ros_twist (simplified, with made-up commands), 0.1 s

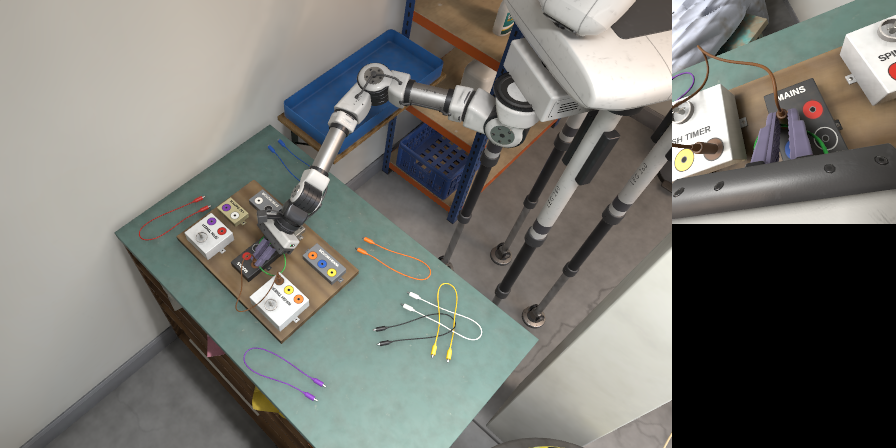R 928 54 64, 69 24 -68, 33 -94 0, 12. Base. Camera 965 807 1385, -17 -51 -84, -96 29 2

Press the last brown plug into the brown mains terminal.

twist: {linear: {x: 0.000, y: 0.000, z: 0.000}, angular: {x: 0.00, y: 0.00, z: 0.00}}
gripper: {position: 0.026}
cmd_vel: {linear: {x: 0.000, y: 0.000}, angular: {z: 0.00}}
